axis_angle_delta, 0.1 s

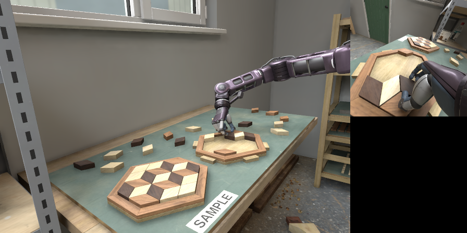R 492 -222 38, -38 23 -89, 51 86 1, 20, tips 14 16 91, 14 61 92, 5 37 56, -8 35 49, -18 35 45. Base. Camera 536 667 359, 18 -95 -26, -98 -18 -5

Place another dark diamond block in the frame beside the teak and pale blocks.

position: 0.0 0.0 0.5; rotation: 0.95 -0.28 -0.16 0.1; gripper: 2.7; thumb: -0.2 -0.5 0.0; index: -0.1 0.5 0.0; middle: 0.0 0.0 0.0; ring: 0.0 0.0 0.0; little: 0.0 0.0 0.0
base: 0.0 0.0 0.0
